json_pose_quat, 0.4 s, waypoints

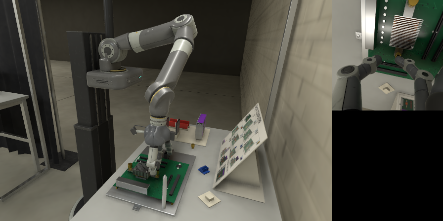R 441 -345 97, 1 -13 -99, -11 99 -13, 30, tips 0 -25 176, 30 124 157, 0 28 180, -30 124 157. Base. Camera 674 -950 566, -29 89 -34, 95 32 3
{"arm": {"position": [0.441, -0.345, 0.097], "rotation": [0.002, -0.054, 0.996, -0.066], "gripper": 0.030, "thumb": [0.000, -0.025, 0.176], "index": [0.030, 0.124, 0.157], "middle": [0.000, 0.028, 0.180], "ring": [-0.030, 0.124, 0.157]}, "base": [0.000, 0.000, 0.000]}

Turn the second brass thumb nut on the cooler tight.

{"arm": {"position": [0.441, -0.344, 0.102], "rotation": [0.001, -0.051, 0.996, -0.068], "gripper": 0.028, "thumb": [0.000, -0.026, 0.176], "middle": [0.000, 0.026, 0.179]}, "base": [0.000, 0.000, 0.001]}
